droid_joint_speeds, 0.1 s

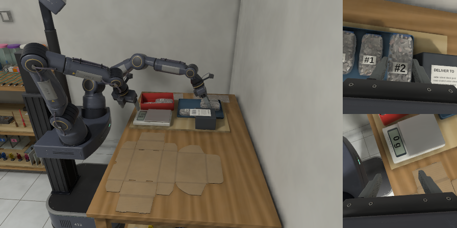R joints 0 2 17 118 5 52 -62, 359 -88 161, 12 45 -88, 97 -26 0, 80. L joints -10 64 -4 34 -18 55 13, 777 126 90, 49 -7 -87, 0 -100 9, 52. Torso joints 367. Base. Camera 659 -1196 741, -7 87 -48, 100 8 0

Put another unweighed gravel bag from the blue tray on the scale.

[0.00, 0.01, 0.00, 0.00, 0.00, 0.00, 0.00, 0.27, -0.16, -0.75, -0.13, 1.39, -0.09, -0.59, 0.28, 0.56, 0.000, 0.000, 0.000, 0.00]
